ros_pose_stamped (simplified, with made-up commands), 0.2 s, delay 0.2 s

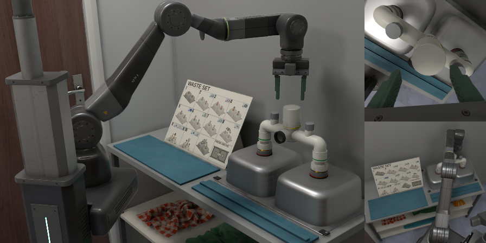R 304 -624 351, 0 0 -100, -4 -100 0, 67. Base. Camera -1185 -648 781, 91 24 -33, 24 -97 -5
pose: {position: {x: 0.3041, y: -0.6243, z: 0.3511}, orientation: {x: -1.000, y: 0.021, z: 0.000, w: 0.001}}
gripper: {position: 0.0668}
base: {forward: 0.0000, left: 0.0000, turn_left: 0.000}

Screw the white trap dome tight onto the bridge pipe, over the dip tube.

pose: {position: {x: 0.2546, y: -0.5827, z: 0.3699}, orientation: {x: -1.000, y: 0.020, z: 0.000, w: 0.002}}
base: {forward: 0.0000, left: -0.0001, turn_left: 0.000}
